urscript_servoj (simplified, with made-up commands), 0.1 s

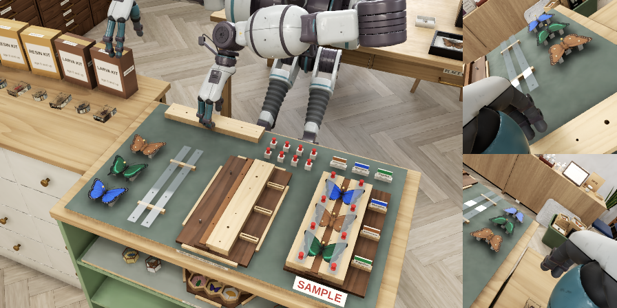R joints 35 86 37 130 87 -90 38, 540 -428 233, 0 0 -100, 100 0 0, 119, tips 21 -14 152, 30 130 154, 6 130 155. L joints 152 17 -107 123 76 -77 107, 578 -122 60, -12 0 -99, -99 2 12, 53, tips 21 -21 154, 34 -95 155, 9 -95 154. Torso joints 274. Base. Camera 1681 392 988, -69 -28 -67, -38 93 0
right: servoj([0.6026, 1.5046, 0.6477, 2.2675, 1.5105, -1.5787, 0.6554])
right: rq_move(0)
right: set_thumb([0.021, -0.014, 0.152])
right: set_index([0.030, 0.130, 0.154])
right: set_middle([0.006, 0.130, 0.155])
left: servoj([2.6558, 0.3007, -1.8620, 2.1510, 1.3306, -1.3385, 1.8683])
left: rq_move(141)
left: set_thumb([0.021, -0.021, 0.154])
left: set_index([0.034, -0.095, 0.155])
left: set_middle([0.009, -0.095, 0.154])
set_torso([0.274])
set_base([0.000, 0.000, 0.0000])

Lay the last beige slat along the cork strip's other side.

left: servoj([2.6454, 0.2964, -1.8684, 2.1501, 1.3175, -1.3362, 1.8744])
left: set_thumb([0.022, -0.020, 0.154])
left: set_index([0.033, -0.095, 0.155])
set_base([0.000, 0.000, -0.0001])
